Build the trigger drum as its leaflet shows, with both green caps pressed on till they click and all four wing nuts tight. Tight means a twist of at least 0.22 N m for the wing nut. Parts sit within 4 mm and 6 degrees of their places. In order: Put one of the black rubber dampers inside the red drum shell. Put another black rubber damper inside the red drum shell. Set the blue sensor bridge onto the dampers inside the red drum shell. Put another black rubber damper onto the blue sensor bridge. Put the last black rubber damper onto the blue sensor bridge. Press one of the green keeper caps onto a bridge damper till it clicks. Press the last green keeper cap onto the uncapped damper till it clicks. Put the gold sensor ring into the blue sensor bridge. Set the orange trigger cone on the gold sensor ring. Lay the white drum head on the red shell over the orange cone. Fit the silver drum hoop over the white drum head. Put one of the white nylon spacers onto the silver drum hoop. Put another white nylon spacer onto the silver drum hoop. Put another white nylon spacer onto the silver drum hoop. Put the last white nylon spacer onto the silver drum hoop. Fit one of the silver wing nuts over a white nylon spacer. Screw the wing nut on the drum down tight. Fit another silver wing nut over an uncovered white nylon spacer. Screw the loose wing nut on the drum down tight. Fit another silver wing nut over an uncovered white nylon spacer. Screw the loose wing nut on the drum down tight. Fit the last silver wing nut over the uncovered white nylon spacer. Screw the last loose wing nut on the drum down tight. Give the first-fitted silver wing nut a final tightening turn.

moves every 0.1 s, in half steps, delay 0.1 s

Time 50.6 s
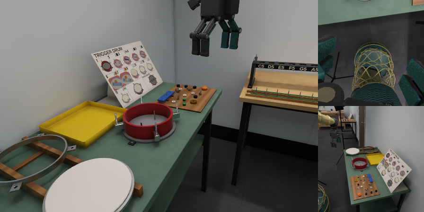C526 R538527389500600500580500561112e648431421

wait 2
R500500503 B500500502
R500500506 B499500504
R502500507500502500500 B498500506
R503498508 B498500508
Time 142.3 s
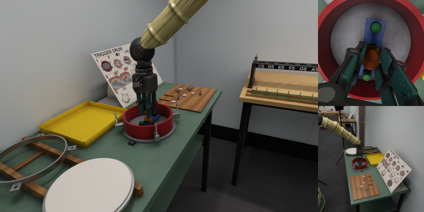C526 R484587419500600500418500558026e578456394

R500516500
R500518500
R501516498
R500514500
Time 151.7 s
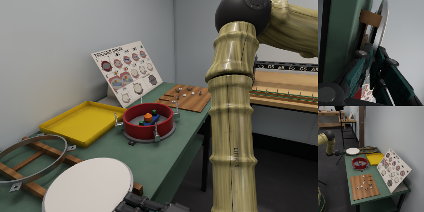C526 R478598323412500548500400500008e547505370

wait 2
R502484501
R502464501
R502438501500504500500e515458513
R503422505502506501500e518450519
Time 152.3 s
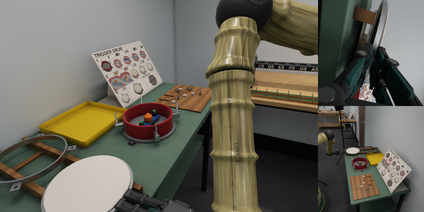C526 R478594323412500548500400500008e548501371

R509420524502508501500e523444528
R516428546500508503500e527444542
R525448569500508503500e529448546
R530470587502508501500e533436526
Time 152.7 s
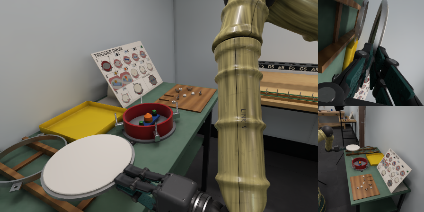C526 R480578328415500552500400500008e553490377

R533486596502510501500e530446523
R535494594502510501500e528452519
R532500597500510500500e528454514
R533502596500510500500e525462520
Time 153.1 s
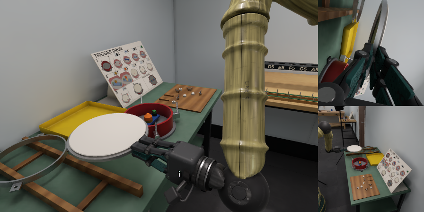C526 R487574348418499557500400499008e560478384

R533500596500510500500e529458507
R534500598500510500500e528462511
R535500597500510500500e524472527
R535502597500510500500e523468507
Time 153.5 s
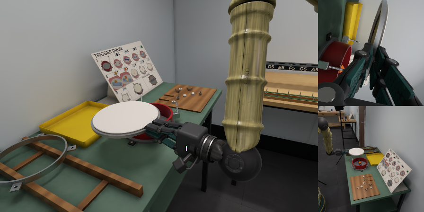C526 R495574369421500562500400500008e566469387

R533500596502510501500e523470504
R533498590502510501500
R530506582500508500500
R523514568500506500500e505496510
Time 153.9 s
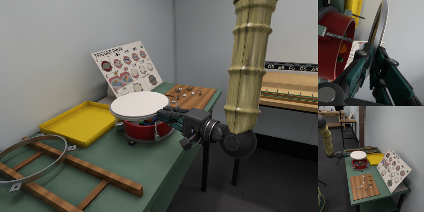C526 R502574389426499567500400499008e571463391

R514528536e487506470
R505540510e474524466
R500546500
R499542502
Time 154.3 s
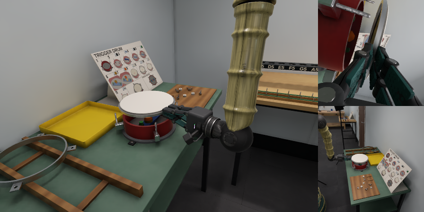C526 R506580398427500568500400499008e569465389

R500528500
R500514497
R500506500
hold
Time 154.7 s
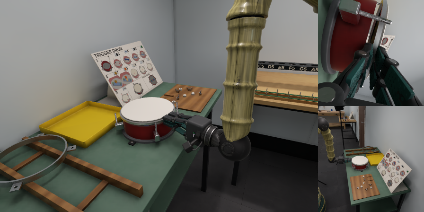C526 R506586399427500569500400499008e565470388

R500500500
hold
hold
hold
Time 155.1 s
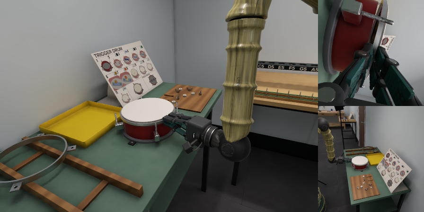C526 R506587399427500569500400500008e565471388

R500504497500500503500
R500510494502500504500
R500514497
R500516500
R500518500
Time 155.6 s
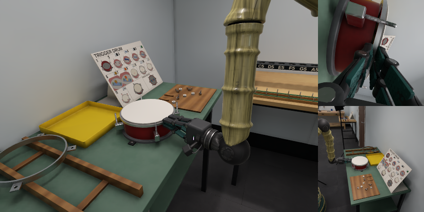C526 R505589398427498569502400499008e563473388

R501516498
R501510498
hold
hold
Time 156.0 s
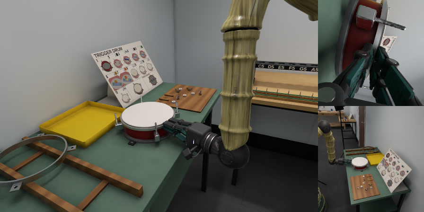C526 R506592398427498569501400499008e561476387

hold
R498498499500500500510
hold
R500500500
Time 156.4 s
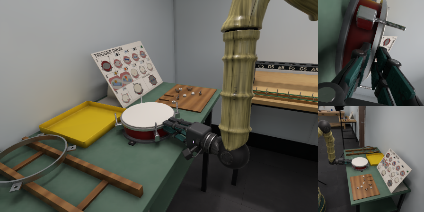C526 R506592398427498569501400499018e561476387

hold
hold
hold
R511498491
R521494482e501496498
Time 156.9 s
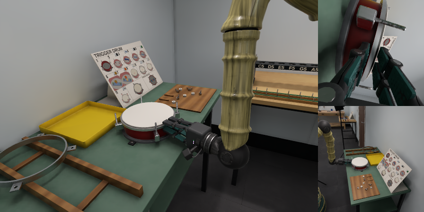C526 R506592398427498569501400499018e561476387

R517472483e514476502
R509446492498500499500e533452502
R501430496493502496500e554428518
R494426498484502494509
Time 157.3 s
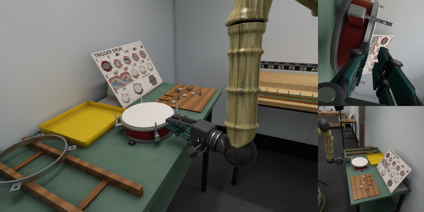C526 R509586395427499569501400500018e565471387

R473438495475504489500
R453456490471504485500
R437474487468504482500
R431484485466504484500e529488555
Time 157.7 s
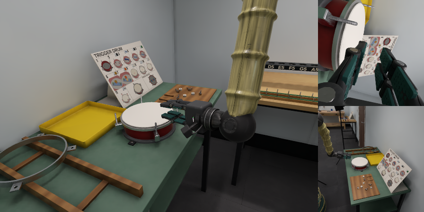C526 R503573394430516570494402516027e579456396

R429494484466504484500e515504553
R428500485466504484500e507514546
R428502485466504484500e503520542
R429502484466504484500e497524540
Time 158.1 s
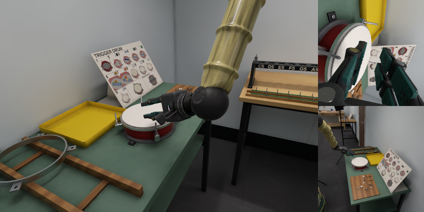C526 R488571391436541565484410540027e583456406

R429502484468504485500e491530537
R429504484468504485500e485536535
R428502485466504484500e482540532
R428502485466504484500e478546531
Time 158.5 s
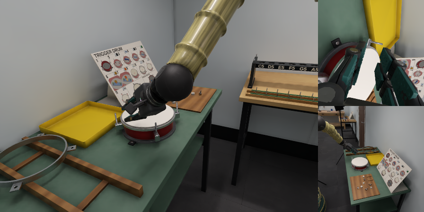C526 R472572388445563555476425562027e581462413

R429502484466504484500e474554527
R429504484468504485500e470560525
R431504485468504485500e466564521
R431502485468504485500e463568515
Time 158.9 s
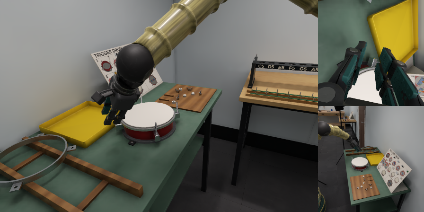C526 R457572384455581539471446579027e575473419

R431502485468504485500e459574507
R431504482466504484500e457578497
R429504484466504484500e454580486
R429504484468504485500e451582474
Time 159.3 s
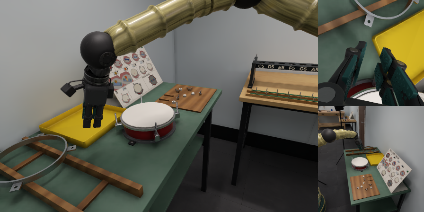C526 R442572381467593519469471591027e566489420

R432508483469506486500e449586461
R435514483471506488500
R445524487482502493500
R458532490493500499500
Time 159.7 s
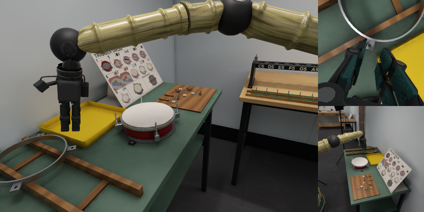C526 R427574378479598497471497596027e555507411

R477536493
R490538496
R497528500
R500516500
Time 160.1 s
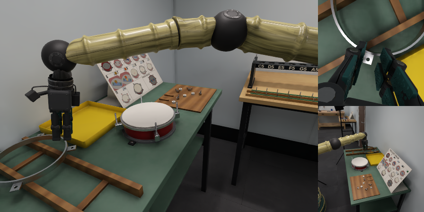C526 R421581377479598493471501596027e550516404

R501506498
hold
hold
hold
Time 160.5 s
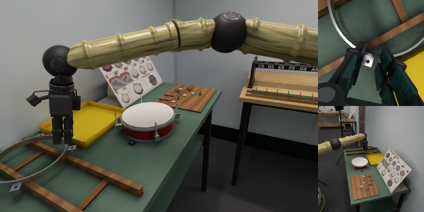C526 R421584376479598494471500596027e550517405

R500514500
R497530500
R497538500
R497532500500502500500e496522502
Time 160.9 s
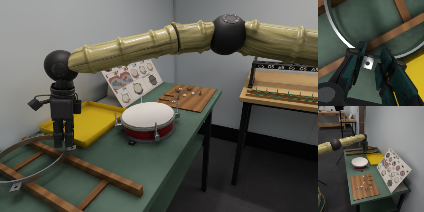C526 R420588377479598494471500596027e550518404

R500524500
R500518500
R498518499
R498516499
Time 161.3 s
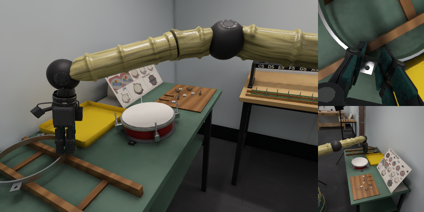C526 R420593377479598494472500596027e549522405

hold
R500504500500500503500
R502506501495500514500
R504506501493500526500
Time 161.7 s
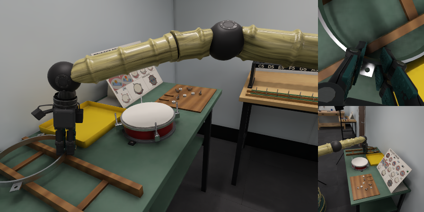C526 R420594376477597493472500596027e549522405

R504508501493500520500
R503508500
R500508497500500500490
R500508497501500498490
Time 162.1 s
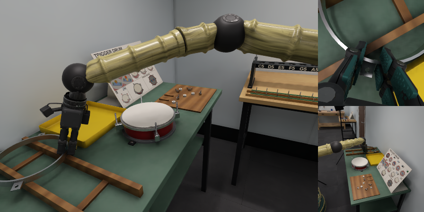C526 R421594377466593490472500596027e554519416

R500508497500500500490
R498506499500500500490
R498506499500500500490
R498506499500500500490
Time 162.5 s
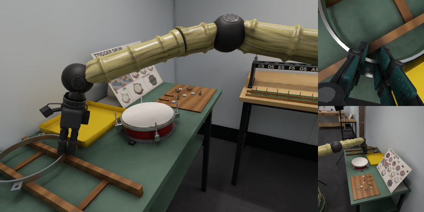C526 R421594377466594490472500596022e554518415

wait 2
R498496499
R498482499499500502500
R503460500e508484509
R504440501499498504500e511476515
R506434502e515468516
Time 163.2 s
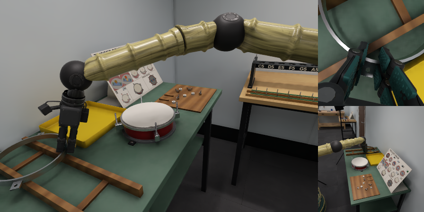C526 R421591377467594490472500596022e554517416

R507434504499500507500e515464519
R506446502e514468515
R506464500
R501482498
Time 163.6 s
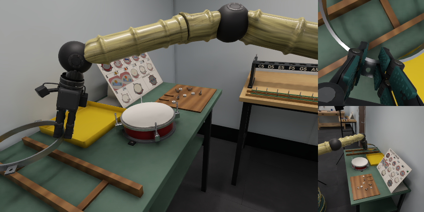C526 R422578377465593490471500596022e557510418

hold
hold
R501496498499500504500
hold
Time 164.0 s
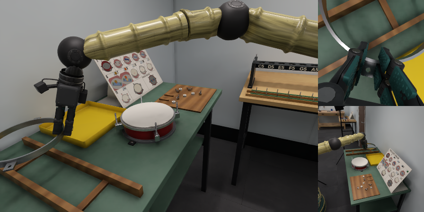C526 R422576377465593490471500596022e557509418

R500496500499500504500
hold
R502496501
R513492506499500504500
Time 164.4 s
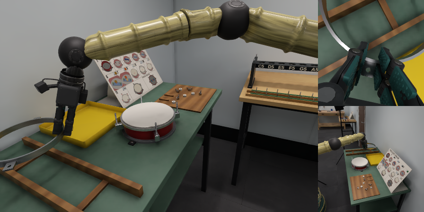C526 R422576377464593490471500596022e557509418

R525488514498500506500
R544482525
R560478534498500506500
R569478539498500506500e556468578
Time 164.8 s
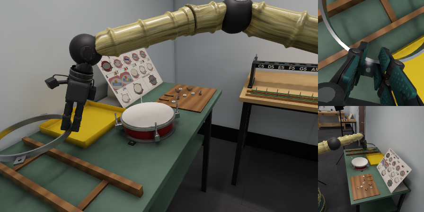C526 R429574381462592489471500596022e562505425

R575482542
R580490546497500503500
R581494547e567474572
R583494548e567482569
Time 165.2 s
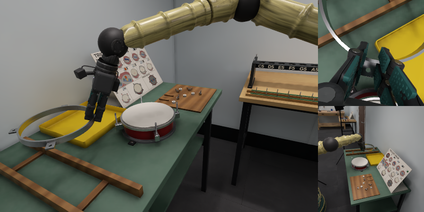C526 R445572390460591488472500596022e576497441

R583496548e568484565
R583498548e571486562
R584498547e572486557
R584498547e573492556
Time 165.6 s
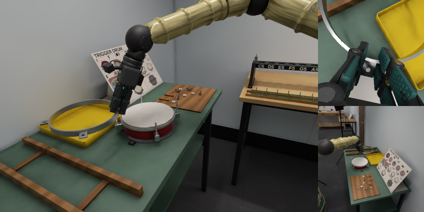C526 R463572401460591488471500596022e591493455

R583498548e575496554
R581498547e577498551
R581496547e576500547
R583496548e581502547
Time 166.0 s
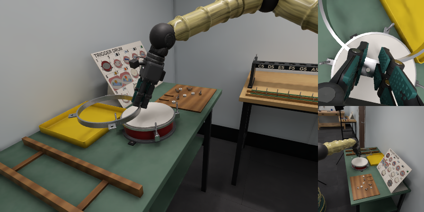C526 R481572411460591488471500596022e608491466

R583498548e581506544
R583498548e585508542
R580500546e583512538
R569498539e573514532
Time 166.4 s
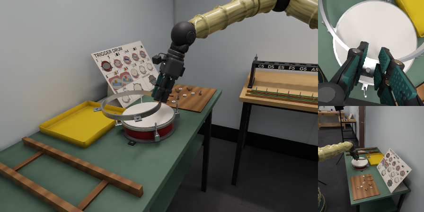C526 R499572421461591488471500596022e626492476

R555502532e558514524
R537508522e539512516
R522512511e521514510
R509510505e509510505
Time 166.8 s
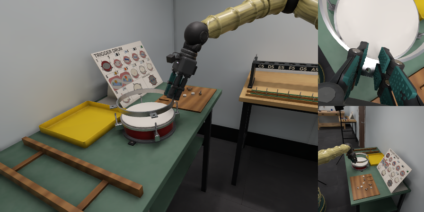C526 R510574427461591488471500596022e639494481

R502508501e503506503
Re499506502
hold
hold
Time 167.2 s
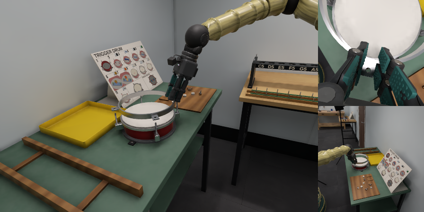C526 R510576427461591488472500596022e640495482

hold
hold
R500496497
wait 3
R500502500
R500510500499500504500
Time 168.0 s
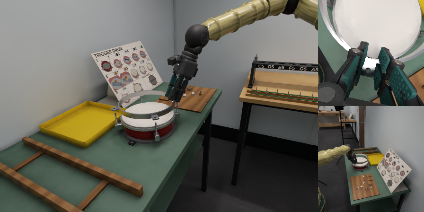C526 R510576427461591488471500596022e640495482

R501514498
R501512498
R501510498
R501508498
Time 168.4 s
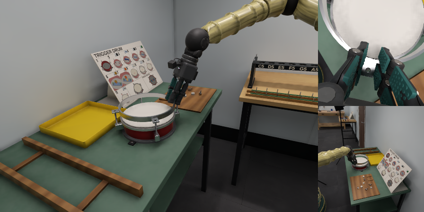C526 R510579427461591488471500596022e639496482

R500508500e497514503
R498508499
R500506500
R501500498
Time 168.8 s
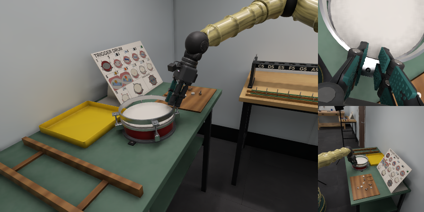C526 R510582427461591488471500596022e639498483

hold
hold
R500506500
R501516498
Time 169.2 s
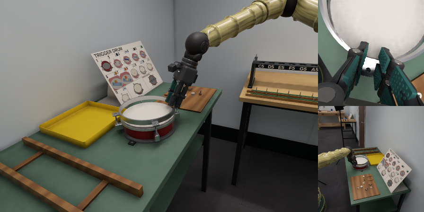C526 R510582427461591488471500596022e639498483

R501518498
R498512499
R498504499
hold
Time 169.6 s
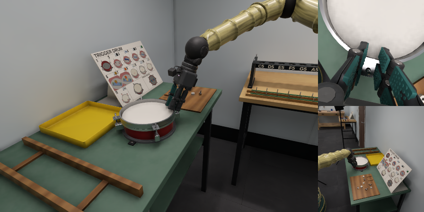C526 R510586427461591488471500596022e638499483

R501496498
hold
R501498498500500500510
R501498498500500500505
R498498499
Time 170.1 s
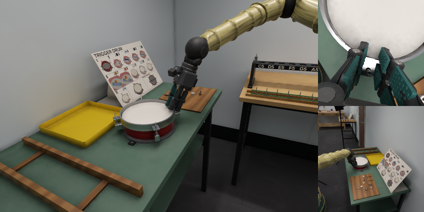C526 R510586427461591488471500596023e637499483

hold
R500498500500500500500
R498496499503500487500
R497492497508500475500
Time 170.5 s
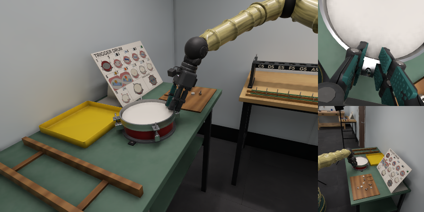C526 R510586427462592488471500596025e637499482

R495482496507500480500e466480481
R500472497504500490500
R503466500504500490500
R503468500506500481500
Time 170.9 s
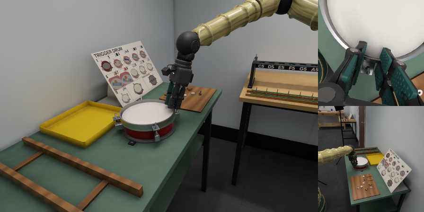C526 R510583427474596492471500596027e631494479

R500470497508500475500
R501472498508500475500
R502482501506500484500
hold
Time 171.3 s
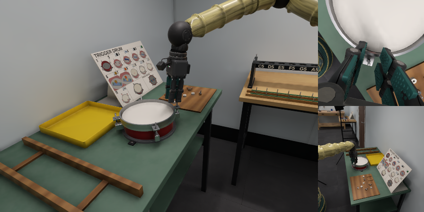C526 R510576427489599497471500596027e624488473

R500500500
hold
hold
R500500497e498474485
